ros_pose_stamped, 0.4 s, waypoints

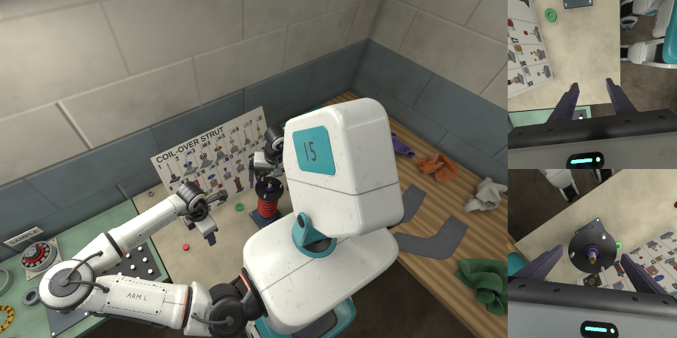R 376 -95 1034, 0 0 -100, 55 83 0, 128. L 321 192 1014, 0 -4 -100, -99 -14 0, 60. Base. Camera -60 246 1856, 52 -31 -80, -50 -87 2
right_pose: {position: {x: 0.3763, y: -0.0949, z: 1.0336}, orientation: {x: 0.289, y: 0.957, z: 0.002, w: 0.000}}
right_gripper: {position: 0.1278}
left_pose: {position: {x: 0.3212, y: 0.1922, z: 1.0142}, orientation: {x: 0.754, y: -0.656, z: 0.014, w: 0.014}}
left_gripper: {position: 0.0600}
base: {forward: 0.0000, left: 0.0000, turn_left: 0.000}

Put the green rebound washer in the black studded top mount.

right_pose: {position: {x: 0.3810, y: -0.1126, z: 1.0771}, orientation: {x: 0.331, y: 0.944, z: 0.000, w: 0.005}}
left_pose: {position: {x: 0.3445, y: 0.1612, z: 0.9885}, orientation: {x: 0.776, y: -0.627, z: 0.054, w: 0.042}}
